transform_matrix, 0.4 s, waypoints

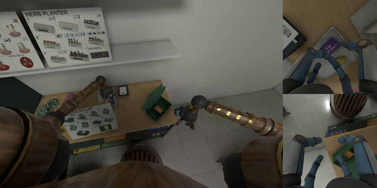R 407 -301 212, 0 0 -100, 71 71 0, 80, tips 0 -50 179, 50 0 179, 0 50 179, -50 0 179. L 638 404 82, 0 0 -100, -92 -39 0, 104, tips 0 62 179, 8 0 164, 0 -61 179, -7 0 163. Base. Head 5 55. Camera 108 6 966, 57 5 -82, 9 -100 0
right matrix: -0.707 0.707 0.002 0.407 0.707 0.707 0.003 -0.301 0.001 0.004 -1.000 0.212; gripper: 0.080; thumb: 0.000 -0.050 0.179; index: 0.050 0.000 0.179; middle: 0.000 0.050 0.179; ring: -0.050 0.000 0.179
left matrix: 0.386 -0.922 -0.004 0.638 -0.922 -0.386 0.000 0.404 -0.001 0.003 -1.000 0.082; gripper: 0.104; thumb: 0.000 0.062 0.179; index: 0.008 0.000 0.164; middle: 0.000 -0.061 0.179; ring: -0.007 0.000 0.163
base: 0.000 0.000 0.000
head: 0.086 0.959

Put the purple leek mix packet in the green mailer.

right matrix: -0.707 0.707 0.002 0.407 0.707 0.707 0.004 -0.301 0.002 0.005 -1.000 0.212; gripper: 0.079; thumb: 0.000 -0.050 0.178
left matrix: 0.386 -0.922 -0.003 0.639 -0.922 -0.386 -0.001 0.404 -0.001 0.003 -1.000 0.076; index: 0.003 0.000 0.160; ring: -0.002 0.000 0.160
